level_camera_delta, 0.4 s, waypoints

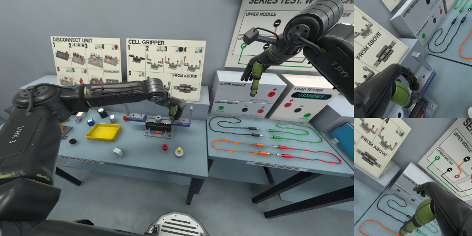R 275 226 414, 0 100 0, 14 0 99, 96, tips 15 -12 123, 21 106 124, 4 106 125, -13 107 122, -28 104 102. L -7 409 429, -1 100 -1, -56 -2 -83, 31, tips 15 -24 124, 24 -70 125, 6 -70 125, -10 -42 62, -22 -41 56. Base. Camera 529, 0 70 72, 100 0 0

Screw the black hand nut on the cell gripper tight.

R500500500 L500500501501407501501t500500501i500500500m500500500r500501502l500500501 B500500500
